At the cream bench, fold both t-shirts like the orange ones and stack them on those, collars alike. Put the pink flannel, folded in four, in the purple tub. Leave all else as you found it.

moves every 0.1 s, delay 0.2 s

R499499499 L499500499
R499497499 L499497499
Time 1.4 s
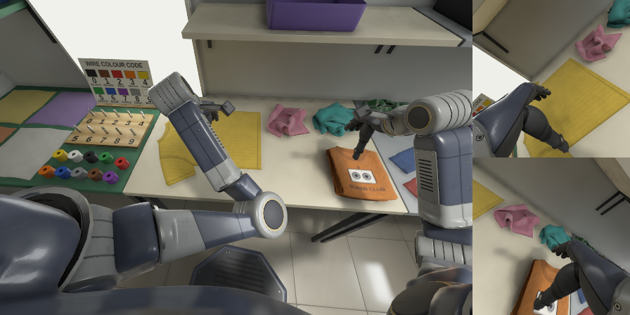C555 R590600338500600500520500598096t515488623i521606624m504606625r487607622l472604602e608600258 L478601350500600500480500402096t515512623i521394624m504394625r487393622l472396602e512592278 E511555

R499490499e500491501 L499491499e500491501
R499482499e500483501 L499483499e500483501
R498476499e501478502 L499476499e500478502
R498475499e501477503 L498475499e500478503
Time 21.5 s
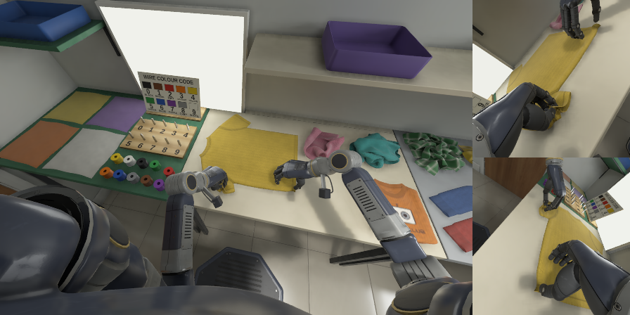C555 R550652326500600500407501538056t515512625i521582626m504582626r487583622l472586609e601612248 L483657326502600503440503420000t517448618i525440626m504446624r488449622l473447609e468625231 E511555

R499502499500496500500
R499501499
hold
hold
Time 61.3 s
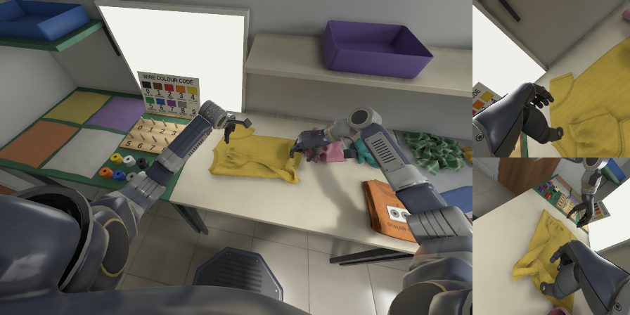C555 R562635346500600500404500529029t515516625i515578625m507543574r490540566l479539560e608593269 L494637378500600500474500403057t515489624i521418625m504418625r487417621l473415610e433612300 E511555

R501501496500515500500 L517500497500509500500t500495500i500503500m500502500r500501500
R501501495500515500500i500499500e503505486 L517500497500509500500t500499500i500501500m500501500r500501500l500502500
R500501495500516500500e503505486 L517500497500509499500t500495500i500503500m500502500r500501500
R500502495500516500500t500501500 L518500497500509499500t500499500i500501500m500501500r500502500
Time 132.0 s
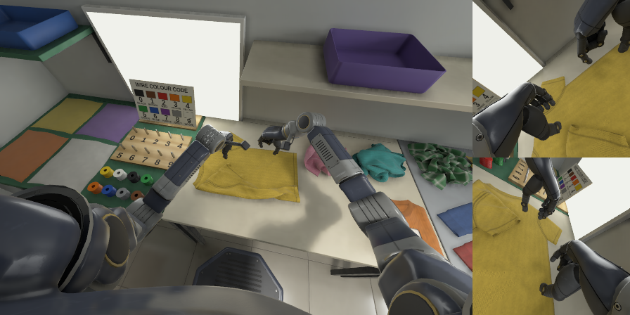C555 R534646366500600500420500560033t515514624i515580625m506543574r490540566l478539559e585604281 L490646362500600500480500402035t515478625i521428626m504428626r487428622l473426609e432622284 E511555

Rt500492501i502510501m499502515r500499506l501499503
Rt500483501i504515501m498519539r499505532l502497517
Rt501479498i505520498m498543546r496535553l498515542
Rt501483497i504513498m499553532r497561546l493548544
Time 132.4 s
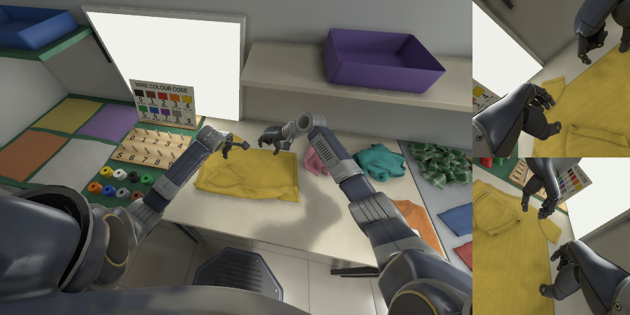C555 R534647365500600500420500560038t515511625i515584626m506543579r490540567l479539560e585604281 L490646362500600500480500402035t515478625i521428626m504428626r487428622l473426609e432622284 E511555

Ri503510498m500540512r499556522l492563524
Rm500524501r501530503l494546502
Rm500512500r501514498l500521494
Rl501507497
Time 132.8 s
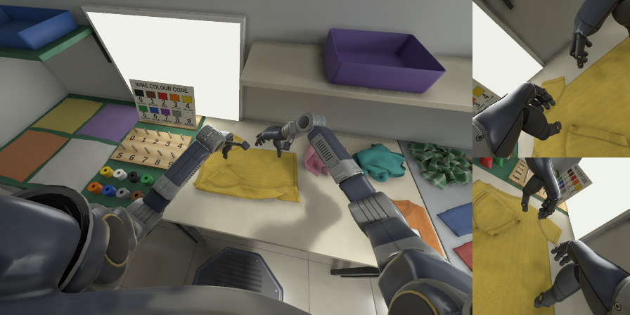C555 R534646366500600500420500560095t515490623i521604625m504595625r487593623l473580609e585604281 L490646362500600500480500402035t515478625i521428626m504428626r487428622l473426609e432622284 E511555

hold
Rl500502499
Rl499502499
hold
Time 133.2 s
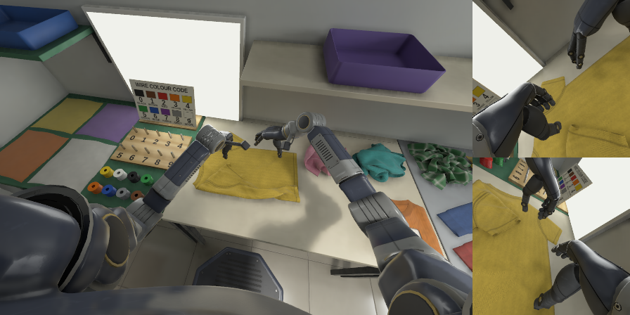C555 R534646366500600500420500560096t515488623i521606624m504606625r488606621l472603603e585604281 L490646362500600500480500402035t515478625i521428626m504428626r487428622l473426609e432622284 E511555

R500499499 L500499502500501500500
R500498499500501500500 L501499508500502500500
R500498499500503500500i500499501m500499500 L501500516500504500500t500501500m500499500r500499500l500499500
R501498499500504500500 L501500523500505500500
R502497499500505499500t500501501r500499500l500499500 L502500528500506500500t500502500i500499500m500499500r500498500l500499500
R504496499499506499500m500499500 L503500532500508500500r500499500l500499500
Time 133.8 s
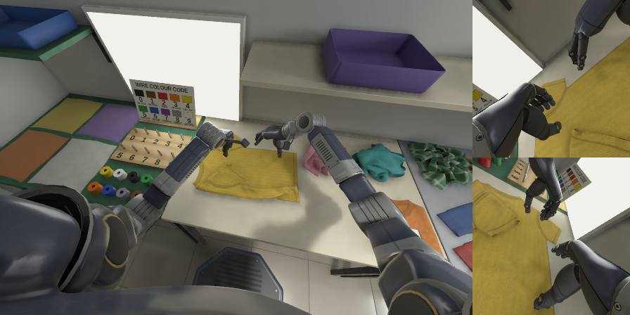C555 R535646366500600500421500561096t515488623i521606624m504606625r488606621l472604602e585604281 L491646366500600500476500403035t515478625i521428626m504428626r487428622l473425609e432620288 E511555

R505496499499506499500t500502501i500499501m500498500r500498500l500499501 L503501532501508499500i500499500m500499500r500499500
R506496499499507498500l501498502 L503503529501507499500
R506495499498508498500t500502501i500497501m500497500r500498500l501497502 L502503525501506500500i500499500l500499500
R507495499498508498500m500498500l500499501 L502503521501505500500
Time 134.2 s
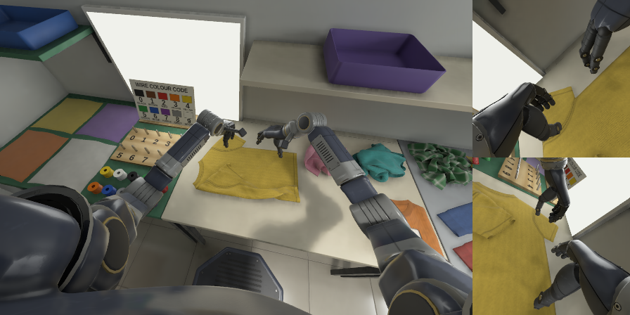C555 R536645365502600499426502568096t515489623i521605624m504605625r488605621l472603603e586605280 L492647379500600500466499406038t515480625i521427626m504427626r487426622l472424609e432614298 E511555

R508495499498507498500t500502501i500501500m500499500r500497500l500499500 L502505517500504500500e503488514
R509495499497507497500t500510502i500497500m500498500 L502507513500504500500
R509495500496508497500t500503501i500499500m499500500r500497500l500499500 L502509508501503499500
R508496501495507497500t500508502i500498501m500497500 L501514505502502499500
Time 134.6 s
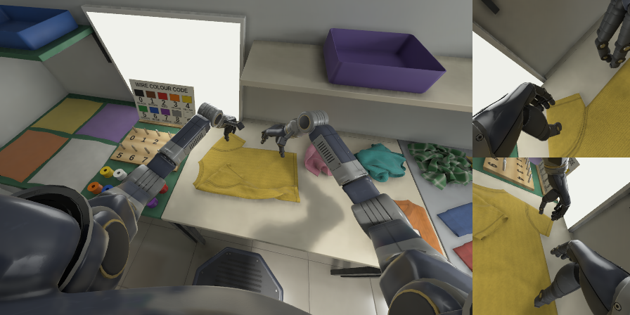C555 R539643365504600495435506576095t515491624i521601626m504602625r488603621l472600605e587604280 L493649389500600499459499409039t515480625i521426626m504426626r487426622l472423609e434608305 E511555

R507497501496505497500t500497499i500501499r500498500l499502499 L501517502
R507497501497504497500t500501500i500498500m500499500 L500514500
R505498500497503498500t500511501i500493501m500497500 L500509499501500500500
Rt500499500i499500500m500499500
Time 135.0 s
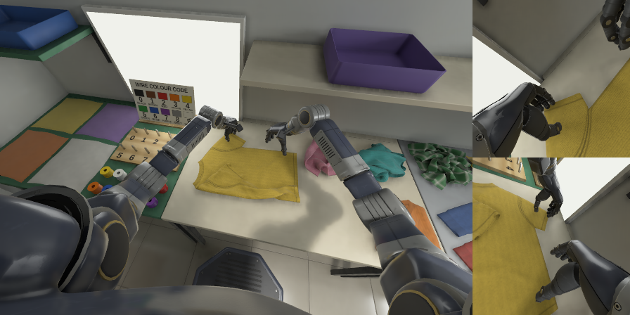C555 R543642366508599488443514581086t515498626i521599626m504600625r488600621l473596606e587601282 L494655392500600501455501411039t515480625i521426626m504426626r487426622l472423609e435608306 E511555

Rt500507501i500496501m500496500 Lm500499500
Rt500495499i500503499m500499500 L500503499
Rt500505500i500498500m500497500
Rt500511500i500495500m500497500
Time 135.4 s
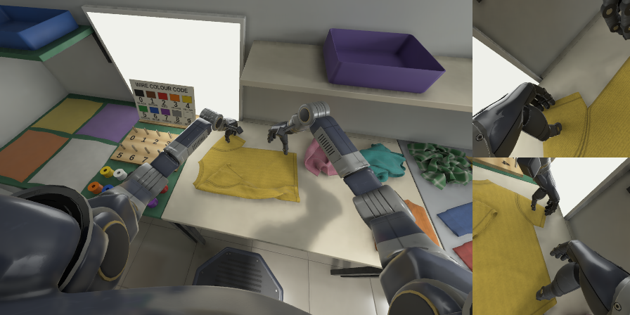C555 R544641366509598485446517582081t515501626i521596626m504598625r488599621l473596606e587600284 L494657393501600502455502411039t515480624i521426626m504427626r487426622l472423609e435609306 E511555

Rt500494498i500503499m500502500
Lt500497500i500502500m500501500r500502500l500502500
L499503498t501494499i500504499r500507500l500507500
L499503497499500500500t501487498i500507499m500503499
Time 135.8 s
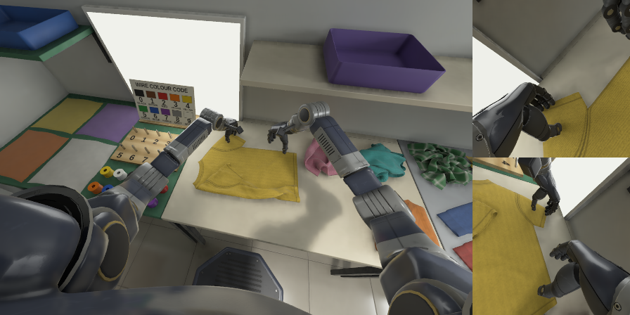C555 R544641366509598485446517582072t515507626i521593626m504595625r488599621l473597606e587600284 L494657393500600502455502411040t515481625i521426626m504426625r487426622l472423609e436608306 E511555

Rt500498500 Lt502478495i499511498m500506499l500505500
L499503497t503474492i499513497m500508498r500502500
L498502497t502479493i500512497m500508498r500503500l500503500
L498501496i500509498m500507499r500505500l500505500
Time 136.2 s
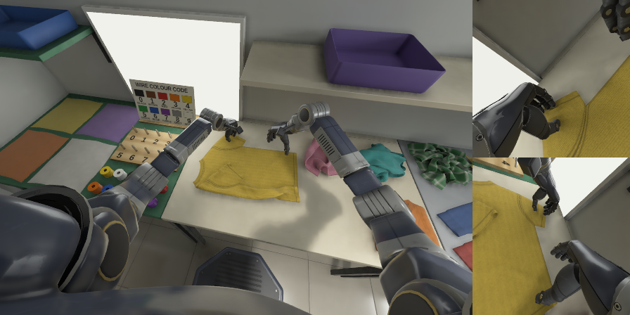C555 R544641366509598485446517582088t515496624i521598625m504598625r488599621l473597606e587600284 L494657393501600501455501411023t516469623i521433625m504430625r487432622l472430609e435609305 E511555

Lt500494498r500505500l500505500
L499501496t500493498i500509498m500504500r500505500l500505500
Lm500504500r500504500l500504500
L499501497t501491497i500510497m500504499r500503500l500504500
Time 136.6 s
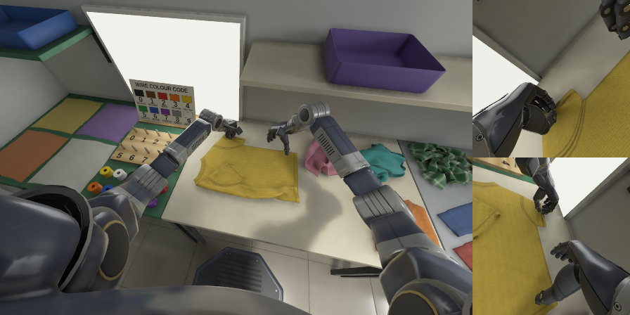C555 R544641366509598485446517582088t515495624i521598625m504598625r488599621l473597606e587600284 L493657392501600501455501411001t517455619i521440624m504438623r487437622l472435609e435609305 E511555

L499502496i499511497r500503500
L499502496t501489496i499512496m501504499r500503500l500503500
L498502496t501488495i499513496m501505499
Lt501487494i499514495r500502500
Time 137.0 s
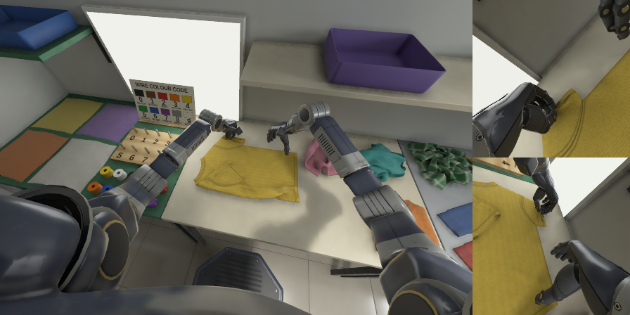C555 R544641366509598485446517582088t515495624i521598625m504598625r488599621l473597606e587600284 L493657392501600501455502411000t517455620i521440624m504441623r487441622l472440609e435609304 E511555

L498502497t501486494i499515495m500505499l501502500
L498502496r500502500
Lm500505498
Lt501485493i499516494m500506498r500502500l500502500
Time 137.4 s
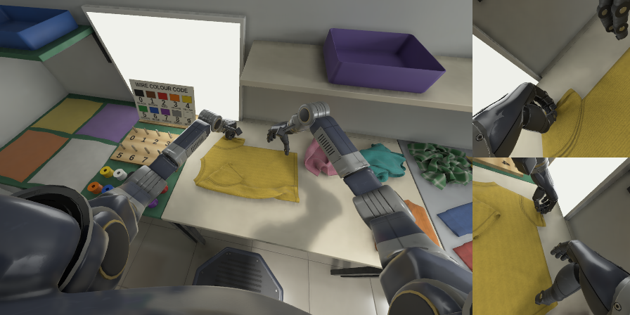C555 R544641366509598485446517582088t515495624i521598625m504598625r488599621l473597606e587600284 L493657391501600501455502411000t517454620i521440625m504442624r487444622l472442609e434610304 E511555

L499503497
Li500517494
Lt502484493r500501500
hold
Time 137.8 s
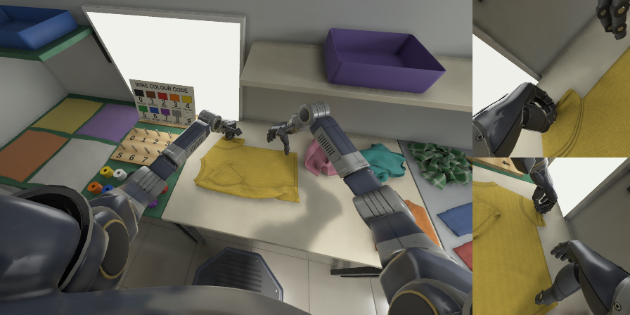C555 R544641366509598485446517582088t515495624i521598625m504598625r488599621l473597606e587600284 L493657391501600501455502411000t516454620i520440625m504443624r487446622l473445609e434610303 E511555

L499503497m501505498r500501500l500501500
Lt501483492i498518494m501505498r500501500
hold
Lm500506498r500501500l500501500
L499501497t501482491i498518493r500501500
L499498496500500500500l500501500
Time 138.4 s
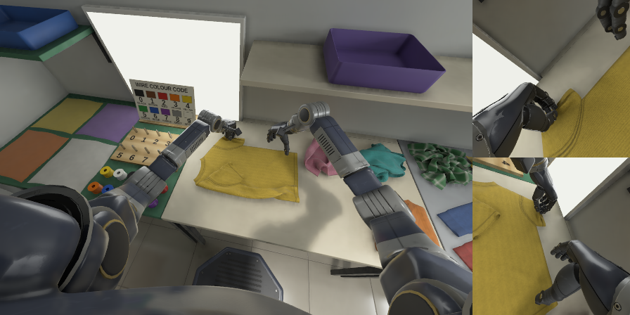C555 R544641366509598485446517582088t515495624i521598625m504598625r488599621l473597606e587600284 L493656391501600502455502411000t518455621i521441626m505445624r487448622l472446609e434610303 E511555

L498493496502499499500t501481491i499519493r500501500
L498488495503498499500m500506497l500501500
L498484494504498498500
L499482493505498498500r500501500l500501500
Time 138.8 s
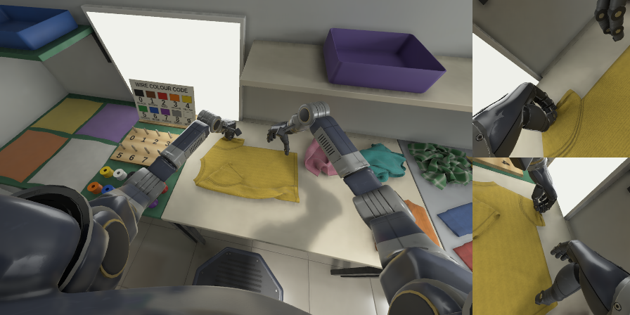C555 R544641366509598485446517582088t515495624i521598625m504598625r488599621l473597606e587600284 L492655390502600503456503410000t517455621i520441626m504446624r487449622l472447609e433611302 E511555

L499483491506497498500
L498484490506497497500i499519492e494507488
L497485488506497497500
L497486486506496498500
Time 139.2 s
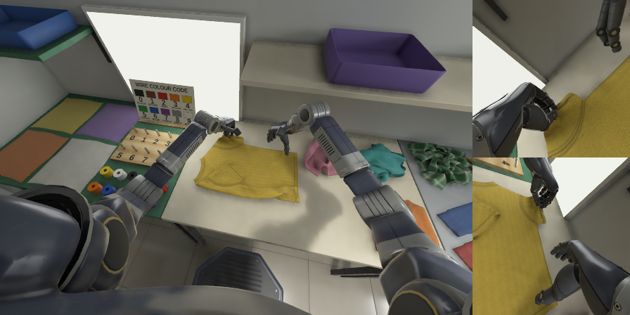C555 R544641366509598485446517582088t515495624i521598625m504598625r488599621l473597606e587600284 L492648387504599510459511409000t517454622i521441627m504447623r487450622l472448610e431614297 E511555

L498488486506496498500
L498490488505497498500
L498492490504498498500
L498495492503499499500
